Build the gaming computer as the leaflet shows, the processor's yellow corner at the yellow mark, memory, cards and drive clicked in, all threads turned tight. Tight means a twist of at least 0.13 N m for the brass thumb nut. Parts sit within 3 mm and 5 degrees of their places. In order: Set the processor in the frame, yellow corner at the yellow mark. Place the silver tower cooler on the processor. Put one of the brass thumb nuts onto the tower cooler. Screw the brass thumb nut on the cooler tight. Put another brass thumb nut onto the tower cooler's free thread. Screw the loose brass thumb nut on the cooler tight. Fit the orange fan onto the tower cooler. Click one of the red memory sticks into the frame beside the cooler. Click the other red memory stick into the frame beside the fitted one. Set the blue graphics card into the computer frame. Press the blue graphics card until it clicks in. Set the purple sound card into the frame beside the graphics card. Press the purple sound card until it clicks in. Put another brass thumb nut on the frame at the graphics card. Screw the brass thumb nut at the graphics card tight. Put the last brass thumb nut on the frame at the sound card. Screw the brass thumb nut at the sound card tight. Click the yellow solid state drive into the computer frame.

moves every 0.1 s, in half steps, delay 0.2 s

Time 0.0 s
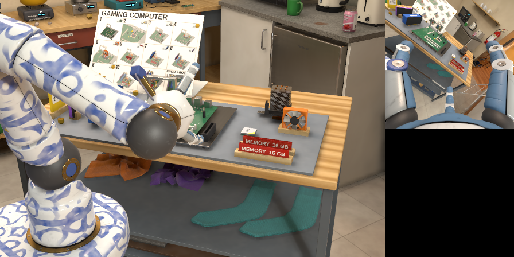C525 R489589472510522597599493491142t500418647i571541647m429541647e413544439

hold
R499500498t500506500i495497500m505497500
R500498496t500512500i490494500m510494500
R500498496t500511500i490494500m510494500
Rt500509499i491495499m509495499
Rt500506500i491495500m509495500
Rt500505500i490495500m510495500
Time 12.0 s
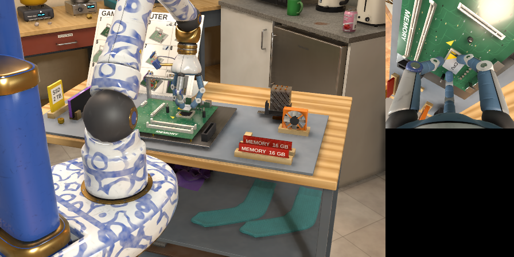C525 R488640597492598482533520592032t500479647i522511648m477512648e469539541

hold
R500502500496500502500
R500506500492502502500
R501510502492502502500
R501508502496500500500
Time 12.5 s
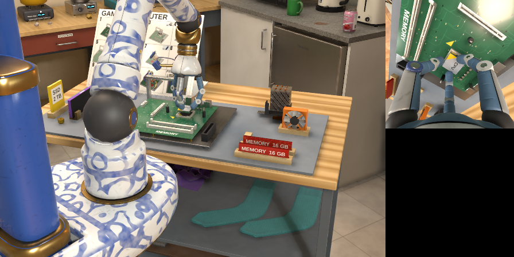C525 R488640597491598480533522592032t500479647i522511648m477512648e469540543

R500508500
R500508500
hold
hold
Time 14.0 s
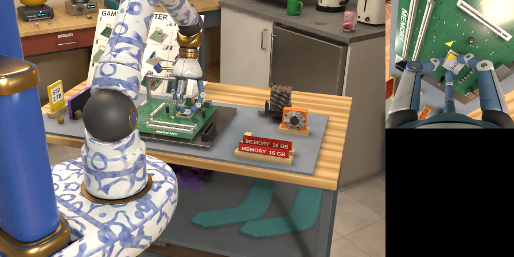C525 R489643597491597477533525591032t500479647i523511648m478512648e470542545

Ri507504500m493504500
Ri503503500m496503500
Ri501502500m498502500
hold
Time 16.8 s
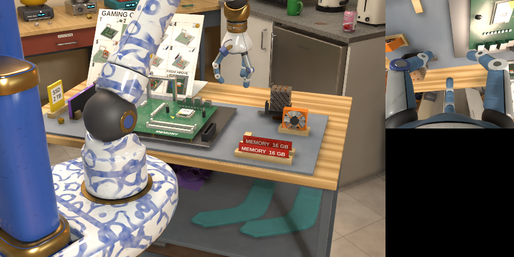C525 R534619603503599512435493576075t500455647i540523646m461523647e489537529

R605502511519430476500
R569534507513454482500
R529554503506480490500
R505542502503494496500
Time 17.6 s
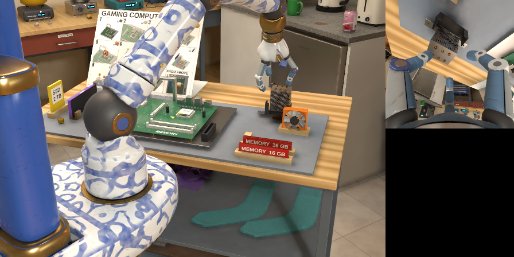C525 R556625605509595529406499534075t500454647i540523646m461523647e502544525

hold
Rt500478500i483491500m516491500
hold
Rt500480499
Rt500487499
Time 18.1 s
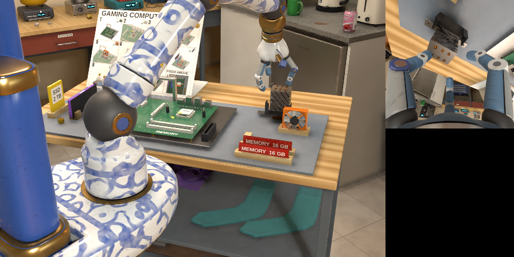C525 R556625606509595529406499534072t500442648i532519647m468518647e501544525

hold
Rt500496500
hold
hold
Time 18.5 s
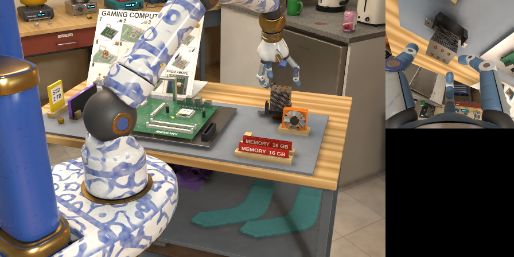C525 R556625606509595529406499534070t500425647i523514646m477514647e501544525

hold
R498518501502500499500
R496536500
R496544500502500499500
R498538501
R500522500
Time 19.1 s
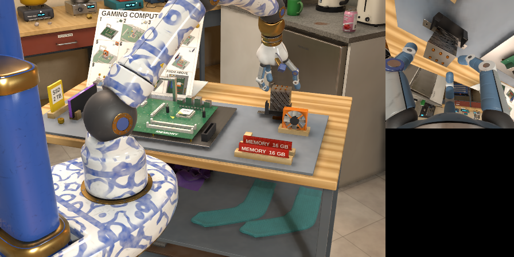C525 R556629606510595530406499534070t500425647i523514646m477514647e502544526

R500508500
hold
hold
Rt500509500i491494500m508495500
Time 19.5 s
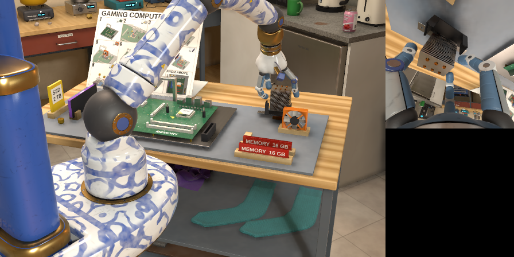C525 R556634606510595530406499534070t500425647i523514646m477514647e503545526

Rt500517500m510494500
hold
Rt500509500
Rt500510499i497498500m504498500
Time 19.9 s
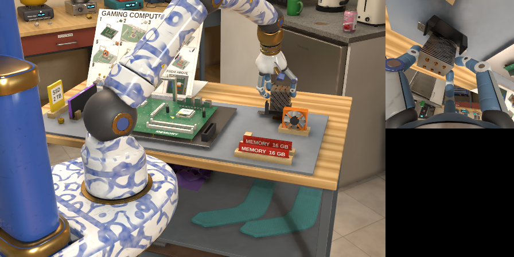C525 R556634606510595530406499534050t500438647i515509647m484509647e503545526

Rt500513499i496496500m505496499
Rt500514498i494494499m506494498
Rt500515498i494491497m506491496
Rt500515499i494488495m506489494
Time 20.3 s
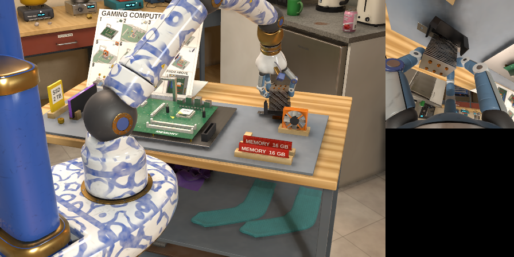C525 R556633606510595530406499534047t500441646i514511648m486511648e503545526

Rt500514502i495486493m506487493
hold
hold
hold
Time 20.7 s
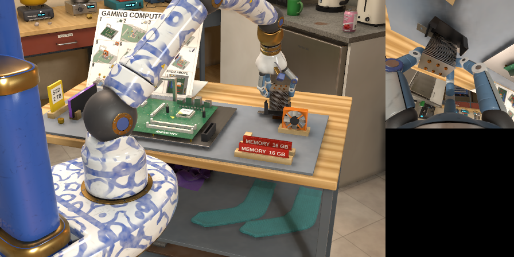C525 R556634606510595530406499534045t500439646i513508647m488507646e503545526

hold
R499496498
hold
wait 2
R497470499
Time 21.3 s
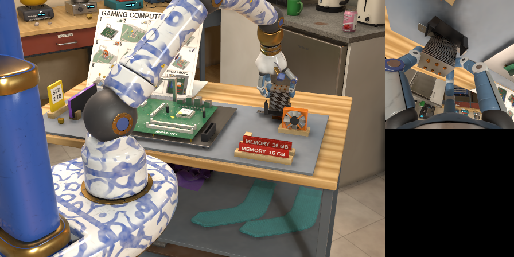C525 R556634606510595530406499534045t500439647i513508646m488507646e503545526

R490442498
R461424495
R427422495
R400440494
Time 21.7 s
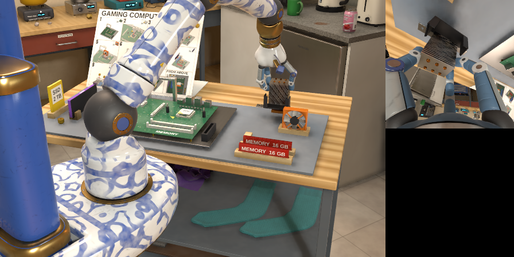C525 R552624605510595531406499534045t500439647i513507646m488507646e499541524

R383462491
R377474490
R375476491498500501500
R375478491
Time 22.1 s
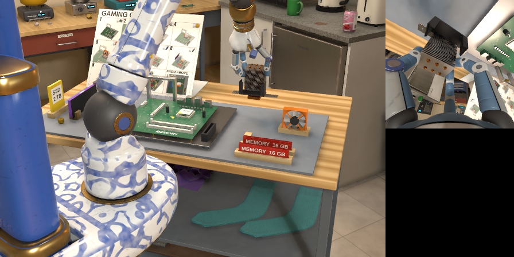C525 R529615604510595531406499534045t500439647i513507646m488507646e484529517

R375478491
R377478490
R380480491
R388500493
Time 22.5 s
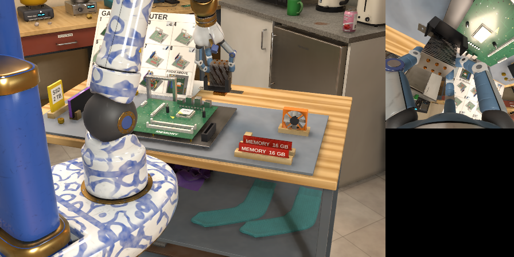C525 R503610602510595530406499534045t500439647i513507646m488507646e470522511

R401524493
R439546496
R472552499498500501500
R493536499
